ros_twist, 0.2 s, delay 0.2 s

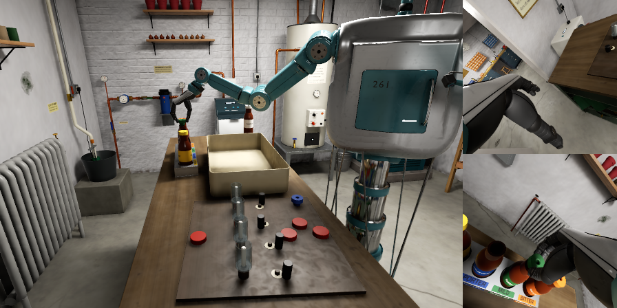R 50 -821 198, 2 0 -100, 36 -93 1, 27, tips 15 26 124, 23 68 125, 6 69 125. L 436 129 260, 0 0 -100, -100 0 0, 96, tips 15 12 123, 21 -106 124, 4 -106 125. Base. Camera 1066 -166 453, -87 -35 -34, -37 93 -1

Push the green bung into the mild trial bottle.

right_twist: {linear: {x: -0.001, y: 0.000, z: -0.042}, angular: {x: 0.00, y: 0.00, z: 0.00}}
right_gripper: {position: 0.012}
right_thumb: {thumb_x: 0.000, thumb_y: 0.000, thumb_z: 0.000}
right_index: {index_x: 0.000, index_y: 0.000, index_z: 0.000}
right_middle: {middle_x: 0.000, middle_y: 0.000, middle_z: 0.000}
left_twist: {linear: {x: 0.000, y: 0.000, z: 0.000}, angular: {x: 0.00, y: 0.00, z: 0.00}}
left_gripper: {position: 0.096}
left_thumb: {thumb_x: 0.000, thumb_y: 0.000, thumb_z: 0.000}
left_index: {index_x: 0.000, index_y: 0.000, index_z: 0.000}
left_middle: {middle_x: 0.000, middle_y: 0.000, middle_z: 0.000}
cmd_vel: {linear: {x: 0.000, y: 0.000}, angular: {z: 0.00}}
